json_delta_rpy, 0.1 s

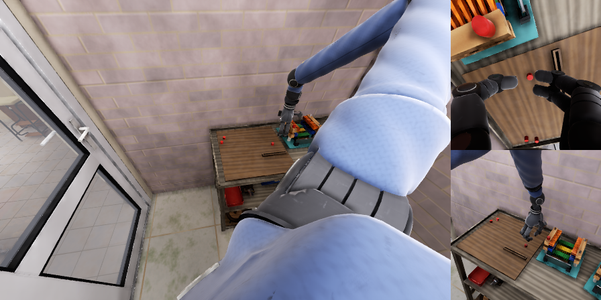R 392 -889 116, 0 1 -100, -51 86 1, 27, tips 0 -26 159, 15 24 160, -15 24 160. Base. Head -46 44. Camera 110 -69 735, 49 -51 -70, -72 -69 0

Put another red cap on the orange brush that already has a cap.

{"arm": {"position": {"x": 6.4, "y": 7.2, "z": -6.9}}}
